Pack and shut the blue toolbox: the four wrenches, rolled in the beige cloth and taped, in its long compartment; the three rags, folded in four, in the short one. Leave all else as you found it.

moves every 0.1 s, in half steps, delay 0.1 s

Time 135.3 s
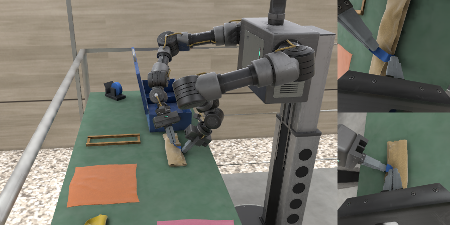C524 R505685578531579447406515468001e499596667 L515694576444581517583553519000e517604522

R499500496514502490500
R497500495521502486500
R497500495527504485500
R496498493529504484500e497478426
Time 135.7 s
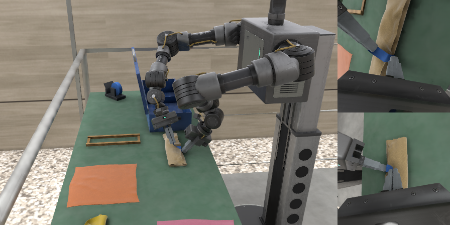C524 R504685578536582456407526472001e498595661 L515694576444581517583553519000e517604522

R496500493529502484500e501480419
R497502495529500484500
R498502494528496482500
R498504494528494480500
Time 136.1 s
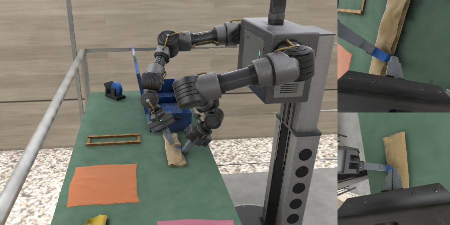C524 R503686576546584473412542481001e498591645 L515694576444581517583553519000e517604522

R498504494528494482500
R498504494523494486500
R498502494518494489500
R499502498511496493500
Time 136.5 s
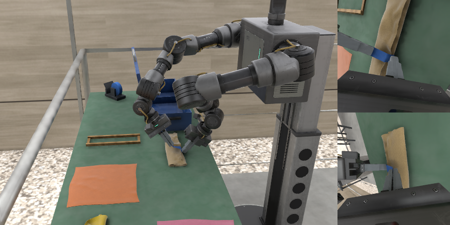C524 R503686575558581490419556486001e504592623 L515694576444581517583553519000e517604522

hold
hold
hold
R500502500
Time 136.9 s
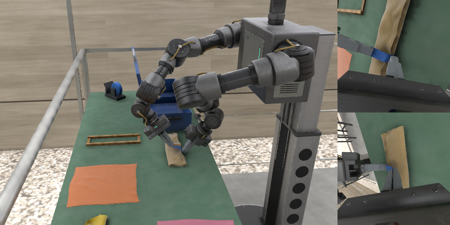C524 R502686575559580494420558487001e508594616 L515694576444581517583553519000e517604522

R499502498
R499504498
R498506501
R498508501
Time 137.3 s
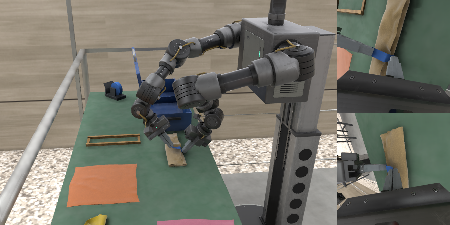C524 R502687575559580494420558487001e508595616 L515694576444581517583553519000e517604522

R498508501
R498506501
R498504501
hold
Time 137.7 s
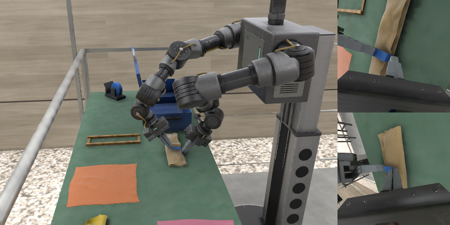C524 R502689575559580494420558487001e509596615 L515694576444581517583553519000e517604522

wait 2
R500500500
R498500499
hold
R498502501
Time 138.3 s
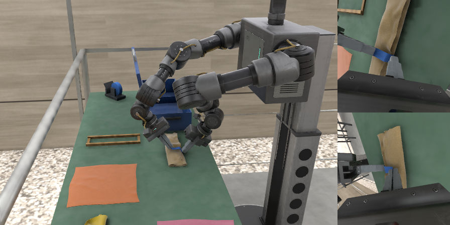C524 R501689575559580494420558487001e509597615 L515694576444581517583553519000e517604522

L504496499
L506492500
L506488500
L506486500
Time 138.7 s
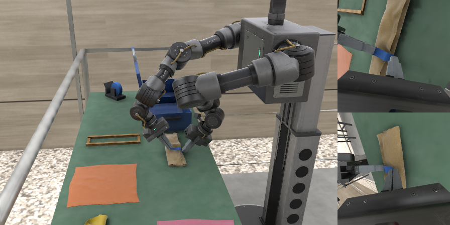C524 R501689575559580494420558487001e509597614 L516693576444581517583553519000e516604523

L504484501499500502500e498484538
L500480500495498505500e493478560
L496480501494498508500e496470578
L490478503492496510500e499468589
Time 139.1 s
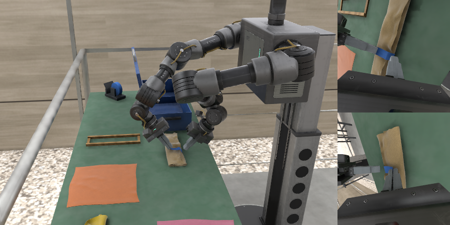C524 R501689575559580494420558487001e509597614 L517690575443581516582554519000e516601530

L488484501492496510500e505470588
L484490500492496510500e508474577
L477496498494498510500e510480551
L475498498494498510500e503492528
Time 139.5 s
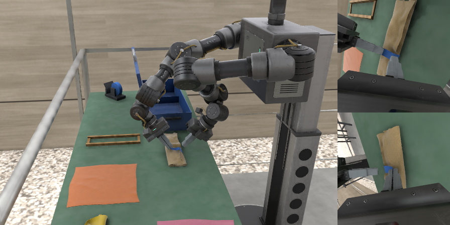C524 R501689575559580494420558487001e509597614 L514686576437577511577561518000e516594547

L477502498496498507500e503500512
L481504497497498505500e500502500
L487506497e497502490
L492508500e501506489
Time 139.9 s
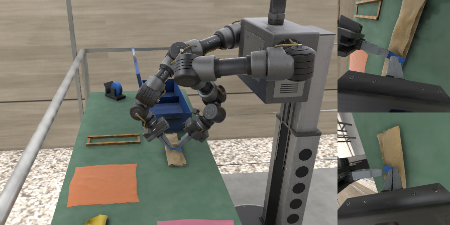C524 R501689575559580494420558487001e509597614 L509686575433573508573566517000e517593550

L496510501
L498514501
L498512499
L499510498
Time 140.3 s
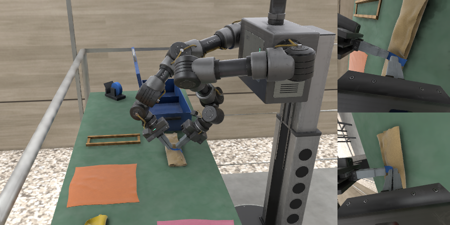C524 R501689575559580494420558487001e509597614 L508689575432573507573566517000e516595548

hold
hold
hold
L501502502
L500504500
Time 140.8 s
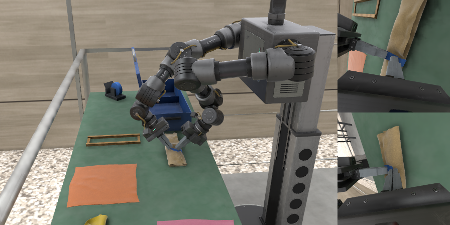C524 R501689575559580494420558487001e509597614 L508690575432573507573566517000e516596547

L500506500
L500506500
hold
R498498501500500500514
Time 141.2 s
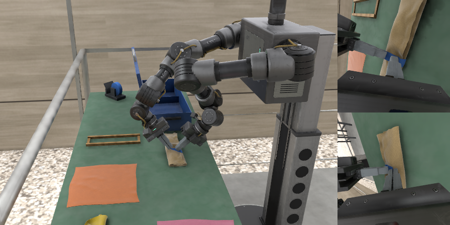C524 R501689575559580494420558487001e509597614 L508691575432573507573566517000e516597547

R498498499500500500506
R498498499499500502508
R498498501
R496496501501502502506
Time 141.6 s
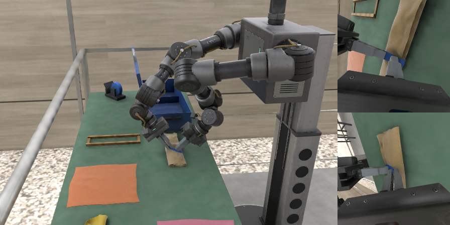C524 R501689575559581493419558486005e509597615 L508691575432573507573566517000e516597547

R494496500501502504500
R492496500500500506500
R490494501500500506500
R487494499498500507505
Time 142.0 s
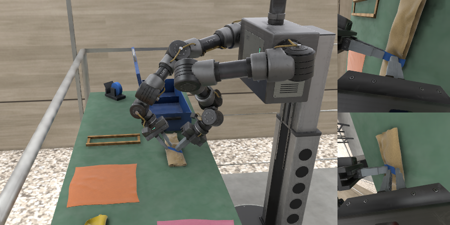C524 R500688575556582493418555487011e508595616 L508691575432573507573566517000e516597547

R485492500498500509500
R485490500499500511500
R485488500501502510500
R487488499499502511504
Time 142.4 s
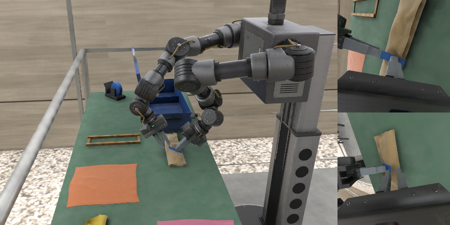C524 R497687575551586492414550486016e507592618 L508691575432573507573566517000e516597547

R489490499498500509500
R491492498500500506500
R496494499
R498498501501500502500
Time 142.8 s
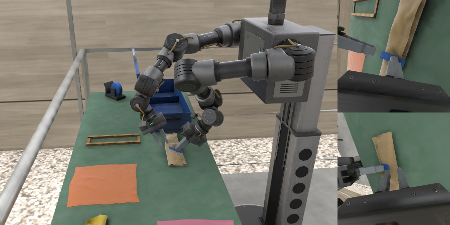C524 R494685574545589491411544487020e505589620 L508691575432573507573566517000e516597547

R500500500
hold
R500500500500500500495
L500502500
R502498499501500502489 L500504500
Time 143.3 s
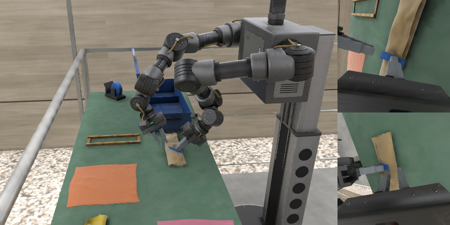C524 R494684574545589492411543487020e505589620 L508691575432573507573566517000e516597547

R502498499501500504500 L502506499
R500498500502500506500 Le502512491
L500502500
R498498501501500502500
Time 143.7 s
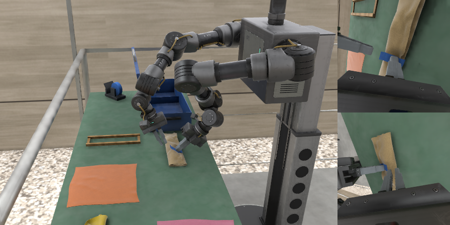C524 R494684574542590492410541487009e505588621 L508692575432573507573566517000e517598546

L500502500
R500500500500500500503
R500500500500500500503
R500500500500500500503
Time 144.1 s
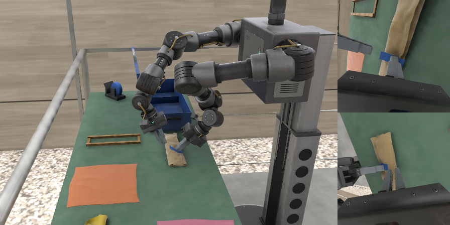C524 R494684574541591492409540487009e505587621 L508692575432573507573566517000e517599545

R500500500500500500496
hold
hold
hold
